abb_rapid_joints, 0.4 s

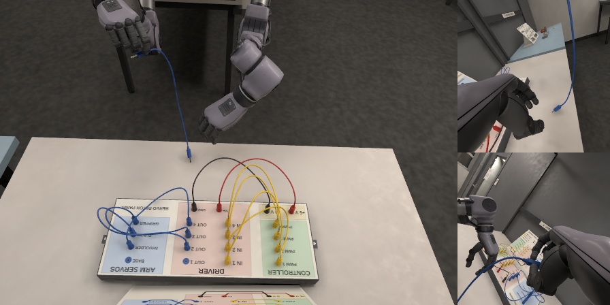R joints 58 -6 104 28 -98 -10, 648 -122 377, 40 32 -86, 72 48 51, 0, tips 15 35 108, 22 56 110, 5 45 63, -12 43 56, -28 40 51. L joints 67 -10 50 33 -97 -36, 683 51 169, -17 -14 -98, -52 85 -4, 31, tips 15 -24 124, 23 -70 125, 5 -70 125, -13 -71 122, -33 -71 109. Torso joints 354. Base. Camera 1287 73 839, -61 3 -79, -1 100 4
T_ROB_R: MoveAbsJ [58.1,-5.5,103.6,27.7,-98.1,-9.7], vmax, fine, tool0;
T_ROB_R: g_MoveTo 0.1;
T_ROB_R: Set_thumb [15.0,35.4,108.3];
T_ROB_R: Set_index [21.6,55.5,110.4];
T_ROB_R: Set_middle [5.0,45.4,62.9];
T_ROB_R: Set_ring [-11.8,42.8,55.6];
T_ROB_R: Set_little [-27.7,40.0,51.3];
T_ROB_L: MoveAbsJ [67.2,-9.6,49.6,33.1,-96.8,-36.4], vmax, fine, tool0;
T_ROB_L: g_MoveTo 31.2;
T_ROB_L: Set_thumb [14.5,-23.7,124.1];
T_ROB_L: Set_index [22.5,-69.7,125.2];
T_ROB_L: Set_middle [5.0,-70.2,125.0];
T_ROB_L: Set_ring [-12.9,-70.9,121.7];
T_ROB_L: Set_little [-33.1,-71.1,109.3];
Set_torso [353.7];
Set_base [0.0,0.0,0.0];

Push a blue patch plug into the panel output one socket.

T_ROB_R: MoveAbsJ [62.6,-7.6,94.5,27.2,-93.3,-11.7], vmax, fine, tool0;
T_ROB_R: g_MoveTo 0.0;
T_ROB_R: Set_thumb [19.4,54.1,98.2];
T_ROB_R: Set_index [20.6,36.5,96.4];
T_ROB_R: Set_middle [5.0,44.6,63.6];
T_ROB_R: Set_ring [-11.5,42.0,56.2];
T_ROB_R: Set_little [-27.5,40.1,51.2];
T_ROB_L: MoveAbsJ [65.0,-8.8,44.8,32.9,-89.3,-35.7], vmax, fine, tool0;
T_ROB_L: Set_thumb [14.6,-23.5,124.1];
T_ROB_L: Set_index [22.6,-69.4,124.7];
T_ROB_L: Set_middle [5.0,-69.6,124.8];
T_ROB_L: Set_ring [-12.8,-70.9,121.8];
T_ROB_L: Set_little [-33.3,-70.9,109.3];
